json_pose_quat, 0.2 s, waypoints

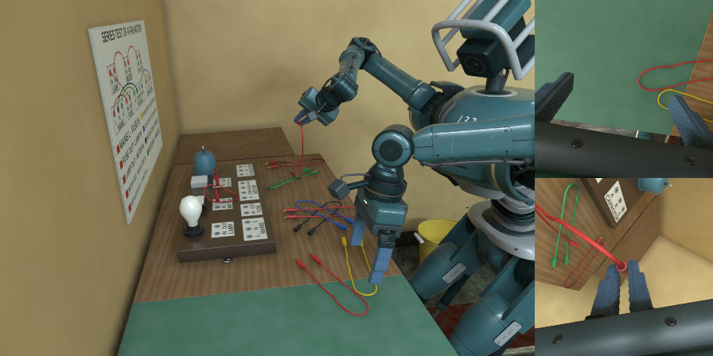R 465 -272 262, 48 -67 -57, 74 -4 67, 11. L 444 358 174, 18 -1 -98, 0 -100 1, 110. Base. Camera 644 975 595, -5 -92 -38, -100 7 -5
{"right": {"position": [0.465, -0.272, 0.262], "rotation": [0.465, 0.721, 0.513, 0.000], "gripper": 0.011}, "left": {"position": [0.444, 0.358, 0.174], "rotation": [0.003, 0.996, -0.001, 0.092], "gripper": 0.110}, "base": [0.000, 0.000, 0.000]}

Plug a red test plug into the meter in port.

{"right": {"position": [0.458, -0.227, 0.289], "rotation": [0.445, 0.764, 0.464, 0.057], "gripper": 0.000}, "left": {"position": [0.443, 0.358, 0.174], "rotation": [0.003, 0.996, -0.001, 0.093]}}
